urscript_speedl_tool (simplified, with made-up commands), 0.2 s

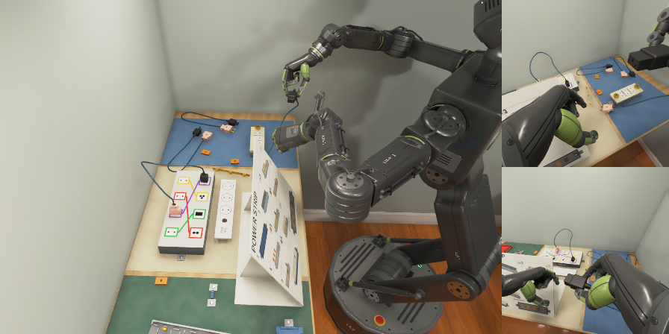R 143 633 1004, -11 80 -59, -98 0 18, 10, tips 18 30 124, 15 64 125, 6 45 63, -10 43 56, -22 42 51. L 124 749 886, 8 89 45, 99 -3 -11, 34, tips 15 -13 124, 15 -81 125, 6 -44 74, -9 -41 66, -21 -39 59. Base. Camera 1768, 0 70 72, 100 -1 0

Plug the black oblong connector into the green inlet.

right: speedl(in_tool([0.221, -0.015, -0.129, -0.01, -0.05, 0.01]), a=5)
right: rq_move(255)
right: set_thumb([0.000, 0.000, 0.000])
right: set_index([0.000, 0.000, 0.000])
right: set_middle([0.000, 0.000, 0.000])
right: set_ring([0.000, 0.000, 0.000])
right: set_little([0.000, 0.000, 0.000])
left: speedl(in_tool([0.028, -0.012, 0.113, 0.19, 0.62, -0.21]), a=5)
left: rq_move(163)
left: set_thumb([0.000, 0.000, 0.000])
left: set_index([0.000, 0.000, 0.000])
left: set_middle([0.000, 0.000, 0.000])
left: set_ring([0.000, 0.000, 0.000])
left: set_little([0.000, 0.000, 0.000])
set_base([0.000, 0.000, 0.00])
